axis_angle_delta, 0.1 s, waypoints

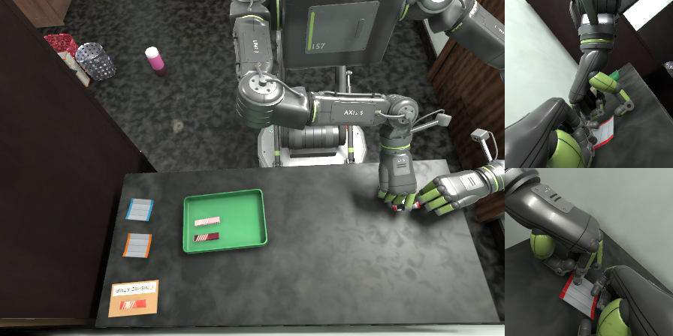R 476 117 777, 7 2 -100, 99 10 7, 22, tips 17 21 106, 17 73 107, 6 44 75, -9 40 66, -22 39 60. L 500 160 789, 16 -58 -80, -20 77 -60, 0, tips 21 -44 80, 17 -48 124, 6 -43 74, -10 -40 67, -22 -39 60. Base. Camera 754 -172 1512, -45 -8 -89, 0 100 -9

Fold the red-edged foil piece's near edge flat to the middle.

right position: 0.5 0.0 0.2; gripper: 3.1; thumb: -0.1 -0.7 0.1; index: -0.1 0.4 0.0; middle: 0.0 0.0 0.0; ring: 0.0 0.0 0.0; little: 0.0 0.0 0.0
left position: 0.0 0.0 -0.6; rotation: 0.47 0.24 -0.85 0.6; thumb: 0.0 -0.1 0.1; index: -0.1 -0.2 0.1; middle: 0.0 0.0 0.0; ring: 0.0 0.0 0.0; little: 0.0 0.0 0.0
base: 0.0 0.0 0.0
